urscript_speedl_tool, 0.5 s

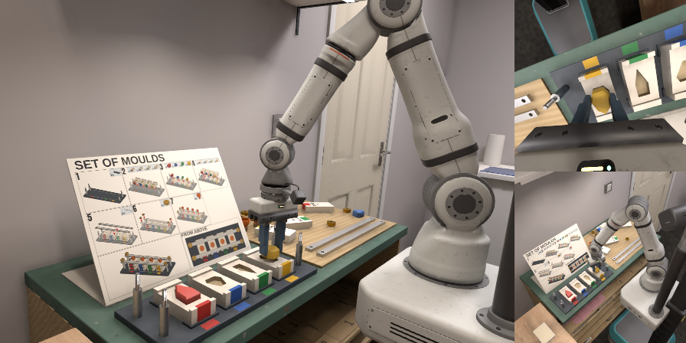R 53 338 847, 0 100 0, -81 0 -59, 33. Base. Camera 1286, 1 18 98, 100 -6 0

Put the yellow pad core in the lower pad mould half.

speedl(in_tool([-0.003, 0.001, 0.014, 0.00, 0.00, 0.00]), a=5)
rq_move(187)
set_base([0.000, 0.000, 0.000])
